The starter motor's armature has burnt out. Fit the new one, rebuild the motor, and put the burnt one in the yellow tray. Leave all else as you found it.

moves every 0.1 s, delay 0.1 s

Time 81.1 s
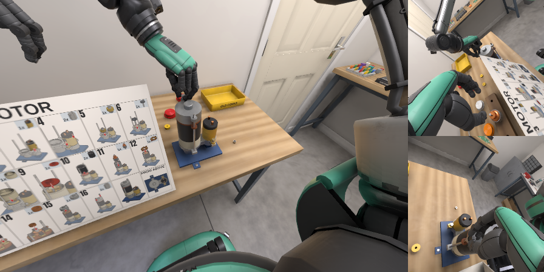C548 R493550333500600500597500476005t515536624i524555625m506557625r490541566l479539560e539485301 L425523312500600500408500461036t515479624i524427625m506428625r490460566l478461559e391522239

R501499499500466500500i499497499
R502499499500452501500i499496498m500497498r500500497l501501497e521486493
R502499499500444501500t500508497i499495498m500497498r500500497
R502499499501440500500t499509497l500500498
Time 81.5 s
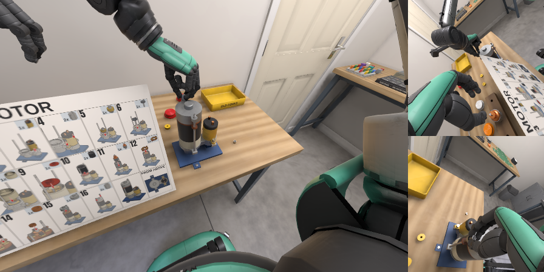C548 R493550333500600499595500530002t516537624i523555625m506554624r490541562l479540556e548481298 L425523312500600500408500461036t515479624i524427625m506428625r490460566l478461559e391522239

R502499499501439500500t499510496m500497499r500500497l500500498e549501503
R502499499500439500500l500500498
R502499500500439501500r500501497l500501498e562524511
R502499500500439501500t498510497l500501498
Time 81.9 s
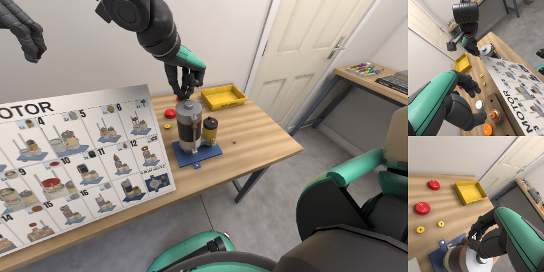C548 R493550332501600499537500593001t516538624i524555625m506554624r490541559l479540553e570484301 L425523312500600500408500461036t515479624i524427625m506428625r490460566l478461559e391522239

R502499501500440501500
R501499501500441501500t498509497r499501499l500501499
R501499502500442501500e545535497
R501499502500445501500
